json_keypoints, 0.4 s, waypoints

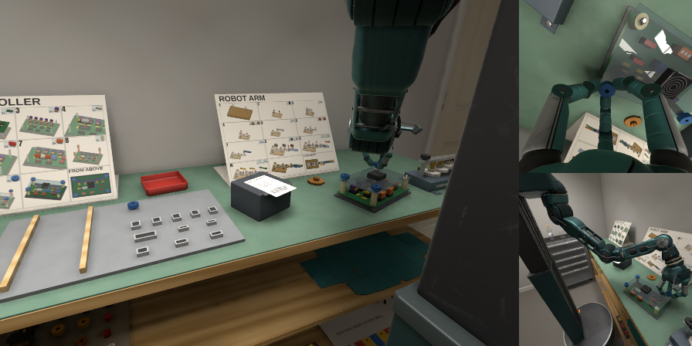R 433 -452 73, 0 0 -100, -12 99 0, 20, tips 0 -17 152, 18 11 152, -15 9 152. Base. Camera -170 290 365, 83 -43 -36, -45 -89 3
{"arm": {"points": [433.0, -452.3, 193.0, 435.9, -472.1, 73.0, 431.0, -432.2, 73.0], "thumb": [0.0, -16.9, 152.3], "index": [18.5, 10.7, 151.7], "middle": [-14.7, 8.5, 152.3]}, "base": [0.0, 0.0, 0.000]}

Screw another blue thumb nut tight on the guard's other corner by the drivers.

{"arm": {"points": [432.9, -451.7, 193.5, 426.2, -462.6, 73.6, 439.7, -440.9, 73.5], "thumb": [0.0, -6.4, 147.0], "index": [7.4, 3.7, 146.4], "middle": [-2.6, 1.4, 145.0]}, "base": [0.0, 0.0, -0.001]}
